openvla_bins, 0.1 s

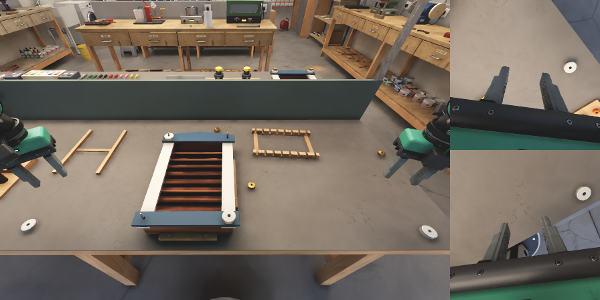R 441 65 465, 1 71 70, 92 27 -28, 46. L -437 66 463, 1 72 70, -82 40 -40, 46. Base. Head 0 44. Camera 539, 0 -72 -70

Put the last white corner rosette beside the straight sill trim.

137 134 128 128 136 136 107 120 134 129 128 126 126 107 128 128 128 128 128
